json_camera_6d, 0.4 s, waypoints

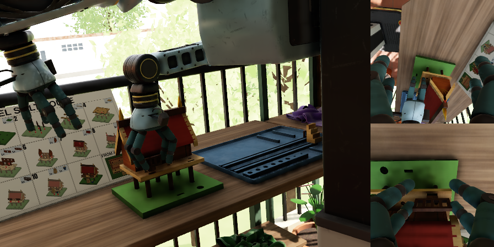R -76 88 871, 11 97 23, -84 21 -50, 46, tips 19 -31 131, 19 31 131, -19 34 131, -19 -34 131. L -273 2 737, 25 89 37, -73 -8 68, 112, tips 19 66 131, 19 -66 131, -19 -66 131, -19 66 131. Base. Camera 398, -11 -97 -23
{"right": {"position": [-0.076, 0.088, 0.871], "rotation": [0.532, 0.137, -0.835, -0.840, 0.210, -0.500], "gripper": 0.046, "thumb": [0.019, -0.031, 0.131], "index": [0.019, 0.031, 0.131], "middle": [-0.019, 0.034, 0.131], "ring": [-0.019, -0.034, 0.131]}, "left": {"position": [-0.273, 0.002, 0.737], "rotation": [-0.637, 0.440, -0.634, -0.731, -0.081, 0.678], "gripper": 0.112, "thumb": [0.019, 0.066, 0.131], "index": [0.019, -0.066, 0.131], "middle": [-0.019, -0.066, 0.131], "ring": [-0.019, 0.066, 0.131]}, "base": [0.000, 0.000, 0.000]}

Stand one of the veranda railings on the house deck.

{"right": {"position": [-0.075, 0.097, 0.874], "rotation": [0.532, 0.137, -0.835, -0.840, 0.210, -0.501], "gripper": 0.046, "thumb": [0.019, -0.031, 0.131], "index": [0.019, 0.031, 0.131], "middle": [-0.019, 0.001, 0.121], "ring": [-0.019, 0.000, 0.121]}, "left": {"position": [-0.273, 0.002, 0.737], "rotation": [-0.637, 0.439, -0.634, -0.731, -0.083, 0.677], "gripper": 0.111, "thumb": [0.019, 0.066, 0.131], "index": [0.019, -0.066, 0.131], "middle": [-0.019, -0.066, 0.131], "ring": [-0.019, 0.066, 0.131]}, "base": [0.000, 0.000, 0.000]}
